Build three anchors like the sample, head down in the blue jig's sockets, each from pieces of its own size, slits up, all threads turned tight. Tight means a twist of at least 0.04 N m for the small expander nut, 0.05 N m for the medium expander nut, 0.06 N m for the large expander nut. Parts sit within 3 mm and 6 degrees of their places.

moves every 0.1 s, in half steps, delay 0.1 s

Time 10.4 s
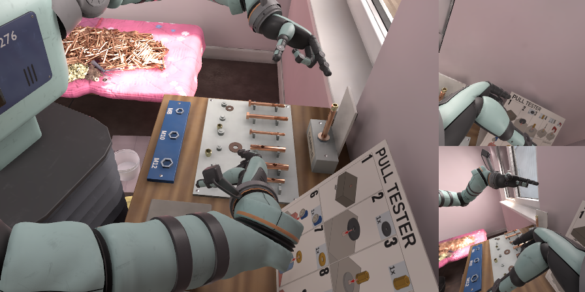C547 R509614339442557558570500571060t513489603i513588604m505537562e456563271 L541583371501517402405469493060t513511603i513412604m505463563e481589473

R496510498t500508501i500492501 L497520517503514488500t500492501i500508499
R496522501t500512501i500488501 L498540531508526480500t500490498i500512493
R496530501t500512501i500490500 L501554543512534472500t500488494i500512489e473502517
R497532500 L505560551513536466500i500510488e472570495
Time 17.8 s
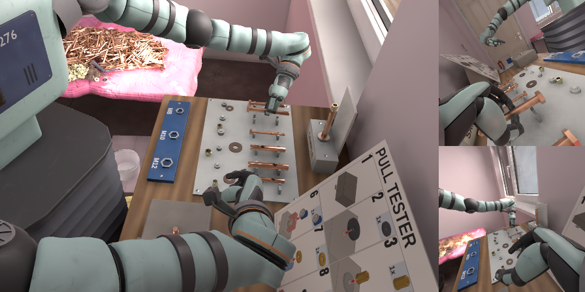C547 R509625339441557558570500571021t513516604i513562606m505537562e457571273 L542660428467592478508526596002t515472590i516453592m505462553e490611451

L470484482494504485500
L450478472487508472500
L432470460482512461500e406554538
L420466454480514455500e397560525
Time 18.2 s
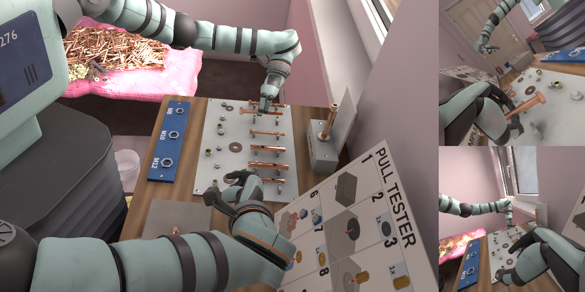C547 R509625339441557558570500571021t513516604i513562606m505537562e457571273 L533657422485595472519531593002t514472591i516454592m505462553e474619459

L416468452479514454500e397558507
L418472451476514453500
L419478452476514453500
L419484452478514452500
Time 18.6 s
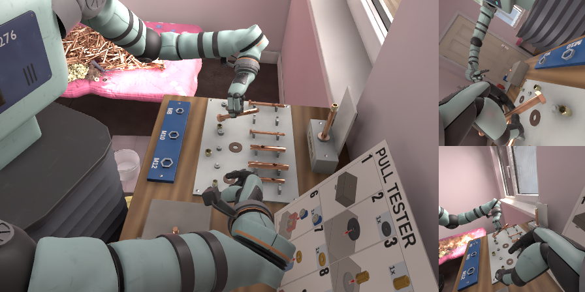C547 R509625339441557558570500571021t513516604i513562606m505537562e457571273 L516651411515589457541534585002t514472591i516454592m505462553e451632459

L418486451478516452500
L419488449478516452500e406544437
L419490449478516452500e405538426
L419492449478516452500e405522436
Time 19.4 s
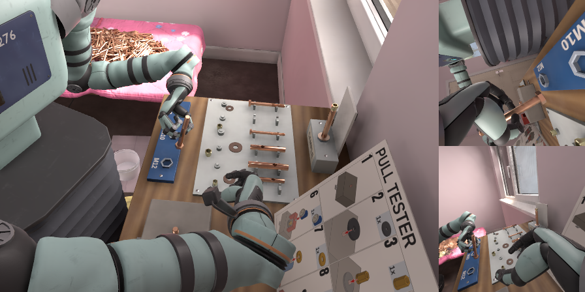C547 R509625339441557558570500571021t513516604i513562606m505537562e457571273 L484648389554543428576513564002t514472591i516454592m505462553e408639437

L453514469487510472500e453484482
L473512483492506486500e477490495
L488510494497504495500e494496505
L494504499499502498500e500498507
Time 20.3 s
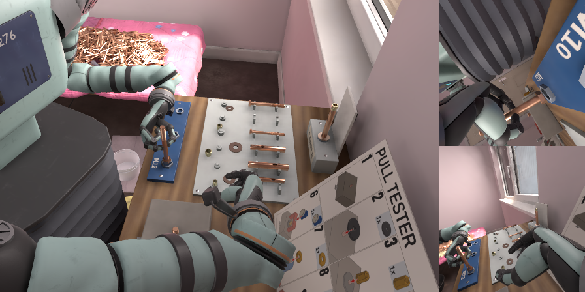C547 R509625339442557558570500571021t513516604i513562606m505537562e457571273 L477651384555531422580507560002t514472591i516454592m505462553e401637435

L500498500
hold
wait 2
L497498502498500501500
L497498502496498501500e499496513
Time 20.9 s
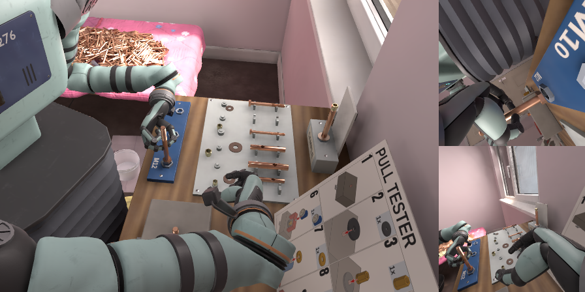C547 R509625339442557558570500571021t513516604i513562606m505537562e457571273 L478652384555530422580507559002t514472591i516454592m505462553e401637436

L497498502496498501500t502493497e500494517
L496500501e500496514
L497500500498500501500e502496513
Le505496514
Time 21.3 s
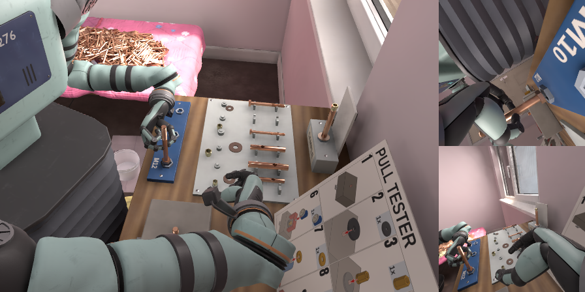C547 R509625339442557558570500571021t513516604i513562606m505537562e457571273 L477652385555529422579509560002t515472591i516454592m505462553e401636439

hold
hold
hold
L497496500502502496500e503500508
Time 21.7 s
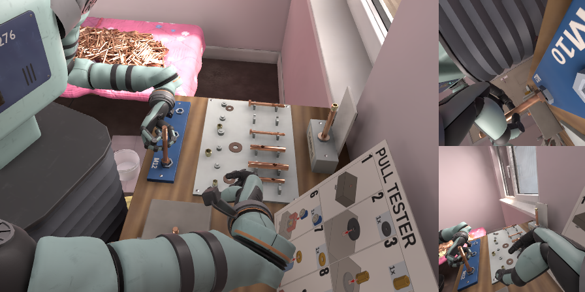C547 R509625339441557558570500571021t513516604i513562606m505537562e457571273 L477652385555529422580510560002t515472591i516454592m505462553e401635440

L497494500504502492500e503496515
L499494498503502493500
L497496500501502494500e506496515
L497498500502502496500e506494518
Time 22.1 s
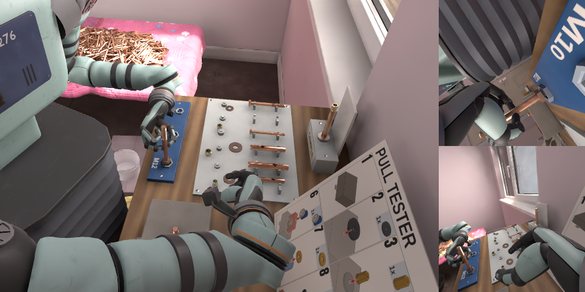C547 R509625339442557558570500571021t513516604i513562606m505537562e457571273 L477652385555528422581505559002t515472591i516454592m505462553e402634443

Le506496515
hold
L497498500
hold
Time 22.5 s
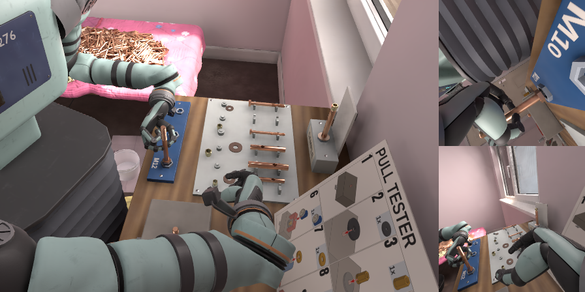C547 R509625339442557558570500571021t513516604i513562606m505537562e457571273 L477652385555528421581504558002t515472591i516454592m505462553e402634445

hold
L497498500e503498508
L497500500e505494514
L498502501e505494514
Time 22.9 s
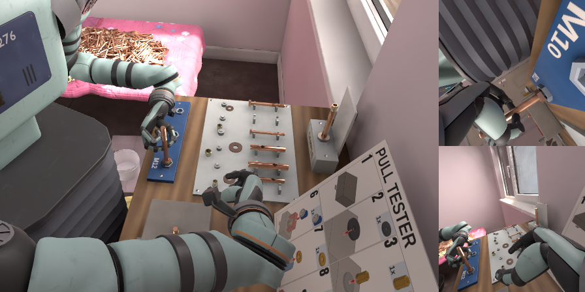C547 R509625339442557558570500571021t513516604i513562606m505537562e457571273 L477652385555528421581504558002t515472591i516454592m505462553e403633447

L498504501e504496512
L497506500e502500506
L497506500
L497502500
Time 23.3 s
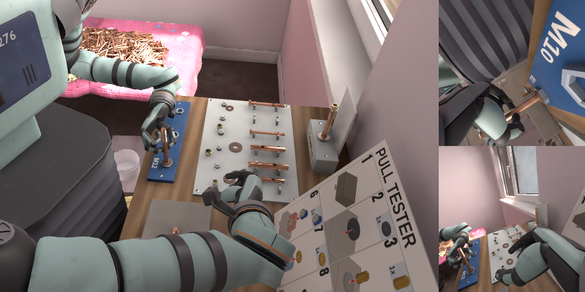C547 R509625339442557558570500571021t513516604i513562606m505537562e457571273 L477654385555528421581504558002t515472591i516454592m505462553e403633448

L497500500
hold
hold
L499498498500502500500t500495498i500505497
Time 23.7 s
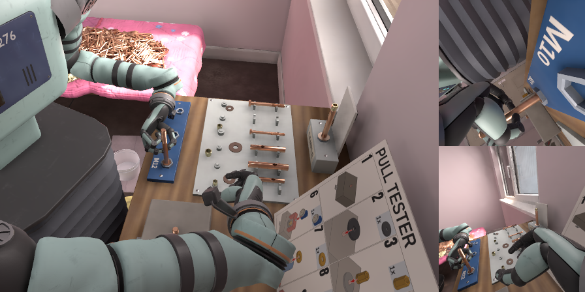C547 R509625339442557558570500571021t513516604i513562606m505537562e457571273 L477654385555528421581504558002t515472591i516454592m505462553e403633448

L499498498500506500500t500498499i500502499
L498498501500506500500t500501500i500499500
L498498501500506500500t500501500i500499500
L497498500500508500500t500502500i500498500
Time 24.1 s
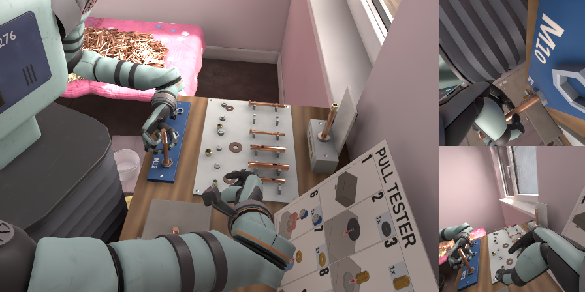C547 R509625339442557558570500571021t513516604i513562606m505537562e457571273 L477655385552528419584504555004t515474591i515452593m505462553e405633450

L497496500500508500500t500503500i500498500
L498496501500508500500t500506500i500493500m500500501
L498498501500508500500t499510500i499488499m500501504
L495496506t498513500i498484499m500502506
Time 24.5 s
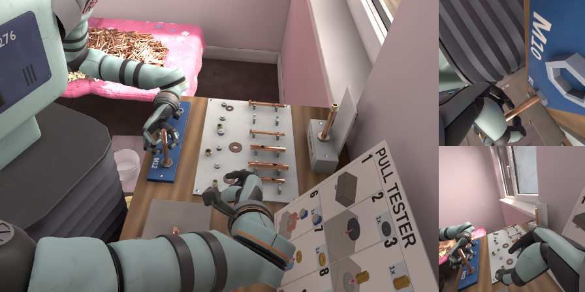C547 R509625339442557558570500571021t513516604i513562606m505537562e457571273 L477655385546528416587504549014t515480591i515445592m505462554e409633452

L489490513t499511501i498486499m500501506
L485474523t498507500m500500505
L482454533t499503500
L489430530m500500502
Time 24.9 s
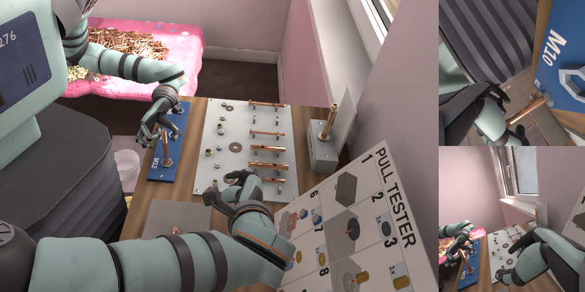C547 R509625339442557558570500571021t513516604i513562606m505537562e457571273 L474649390546529416587504549031t513491591i513432591m505463561e406629457

L502412523502500503500
L515420514509496513500
L527442507516492523500
L536468506525488531500
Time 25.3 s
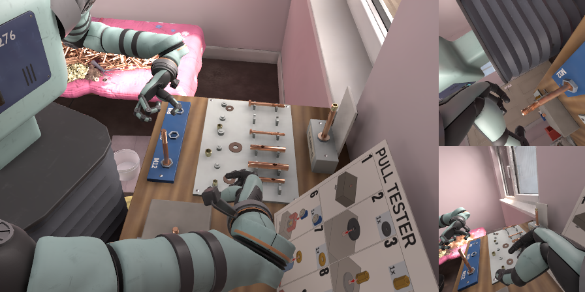C547 R509625339442557558570500571021t513516604i513562606m505537562e457571273 L478634394545539420585509552031t512491591i513431591m505464562e413622468

L541490505531484539500e578476543
L543500506533482543500e587472539
L543502506535484542500
L543502506536484543500
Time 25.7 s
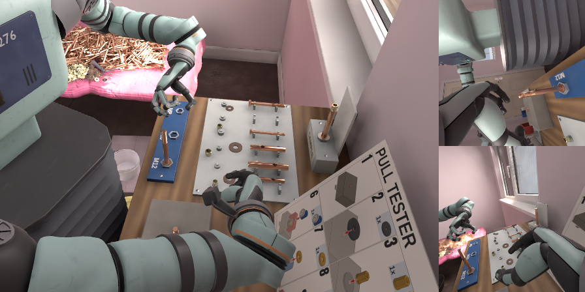C547 R509625339442557558570500571021t513516604i513562606m505537562e457571273 L487635396536571439574519565031t512491591i513431591m505464562e432615478

L543504506536482543500
L545504505536482543500
L545504505534484544500
L546506506534484544500
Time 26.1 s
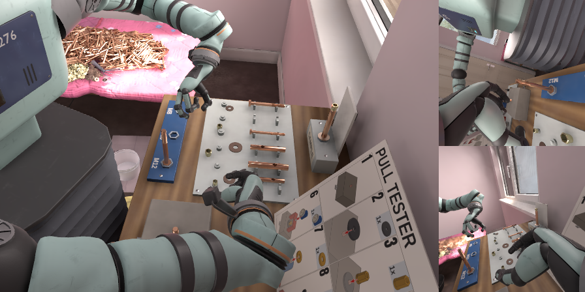C547 R509625339442557558570500571021t513516604i513562606m505537562e457571273 L497637398513593465557522579031t512491591i513431591m505464562e456601482

L546506506536484543500
L546506506535484542500
L546506506535482542500
L546508506536482543500
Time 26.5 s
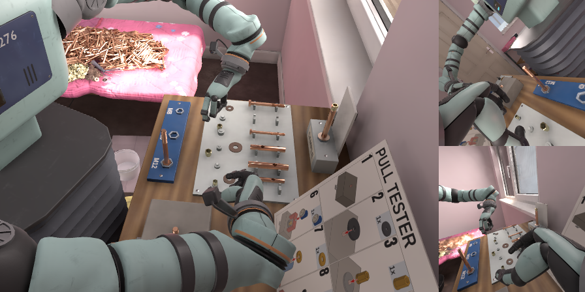C547 R509625339442557558570500571021t513516604i513562606m505537562e457571273 L507640400483598491540515590031t512491591i513431591m505464562e476591476

L545512505535484542500
L541522505531486537500
L535538504527490530500
L527564503518494519500
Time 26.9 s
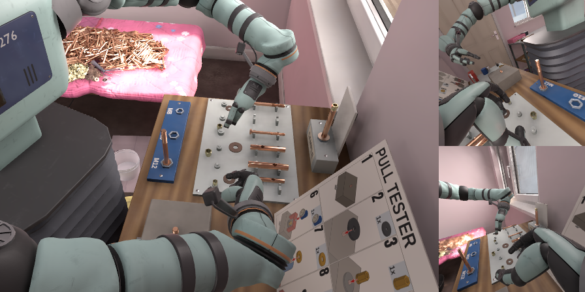C547 R509625339442557558570500571021t513516604i513562606m505537562e457571273 L516646403455589510527503596031t512491591i513431591m505464562e489593465

L517580503509496509500
L508570501
L503548500
L500524500
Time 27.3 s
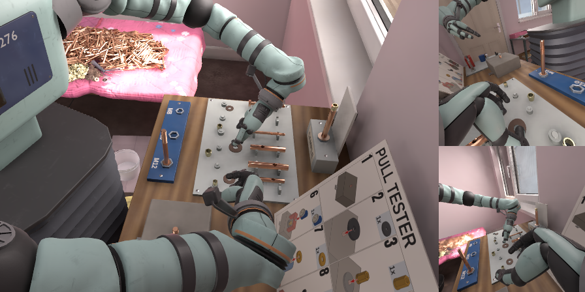C547 R509625339442557558570500571021t513516604i513562606m505537562e457571273 L519661403451586512526501597031t512491591i513431591m505464562e491602458

hold
hold
hold
L497502500
L497508500
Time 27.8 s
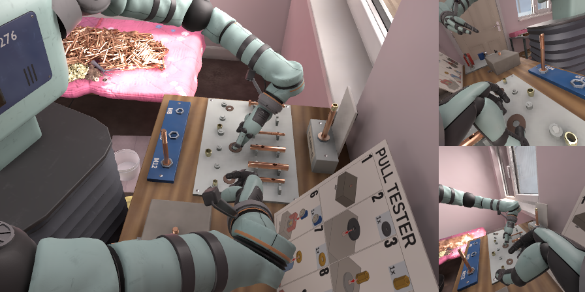C547 R509625339442557558570500571021t513516604i513562606m505537562e457571273 L519662403451587513526500597031t512491591i513431591m505464562e491603457

L499518498
L499524498502500499500
L499524498
L497520500
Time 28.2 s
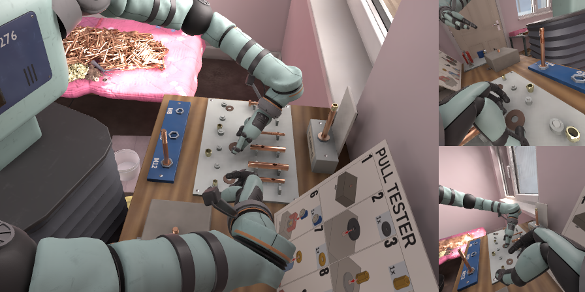C547 R509625339442557558570500571021t513516604i513562606m505537562e457571273 L519667403452587513526500597031t512491591i513431591m505464562e491606455

L497512500
hold
Lt499500500
hold
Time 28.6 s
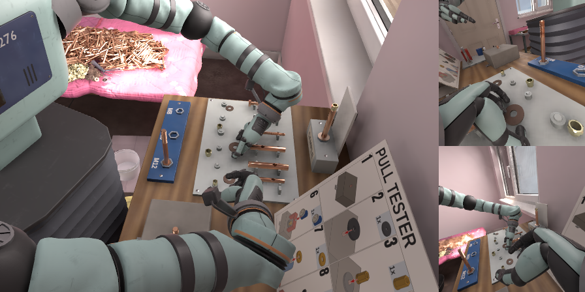C547 R509625339442557558570500571021t513516604i513562606m505537562e457571273 L520669403452587513526499597031t514491591i513431591m505464562e491607454

hold
Lt500496499i500505500
hold
Li500505500
L497500500t500495500i500505500
Li500505500
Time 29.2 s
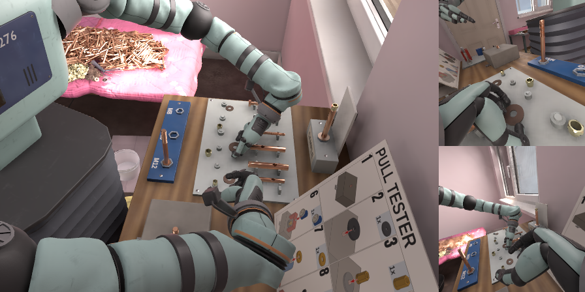C547 R509625339442557558570500571021t513516604i513562606m505537562e457571273 L519670403452587513526500597025t514487590i514436591m505464562e491607454

hold
Lt500498500i501504500
Li501504501
Lt499503500i500502501
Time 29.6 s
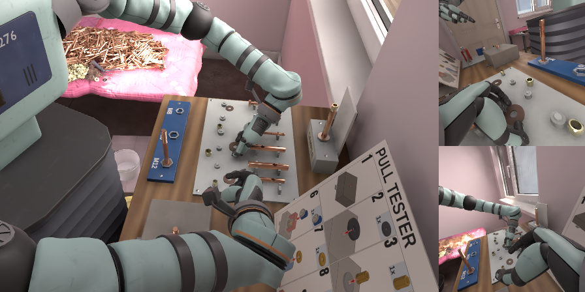C547 R509625339442557558570500571021t513516604i513562606m505537562e457571273 L520670403452587513526500597020t514484590i514441591m505464562e491607454

Lt499500500i500501500
Lt499497499i500502499m500500497
hold
L497496500t499496500i500504499
